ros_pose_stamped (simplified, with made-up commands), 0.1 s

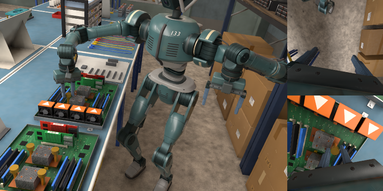R 535 -227 73, 0 -1 -100, 92 -40 0, 31. L 351 408 218, 0 0 -100, -26 97 0, 110. Base. Camera 1182 567 679, -74 -44 -50, -57 81 12
right_pose: {position: {x: 0.5354, y: -0.2275, z: 0.0730}, orientation: {x: 0.835, y: 0.550, z: -0.002, w: 0.002}}
right_gripper: {position: 0.0315}
left_pose: {position: {x: 0.3509, y: 0.4082, z: 0.2185}, orientation: {x: 0.131, y: -0.991, z: 0.001, w: 0.001}}
left_gripper: {position: 0.1100}
base: {forward: 0.0000, left: 0.0000, turn_left: 0.000}

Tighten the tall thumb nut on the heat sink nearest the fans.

right_pose: {position: {x: 0.5354, y: -0.2277, z: 0.0729}, orientation: {x: 0.681, y: 0.732, z: -0.003, w: 0.001}}
left_pose: {position: {x: 0.3508, y: 0.4079, z: 0.2185}, orientation: {x: 0.130, y: -0.991, z: 0.001, w: 0.001}}
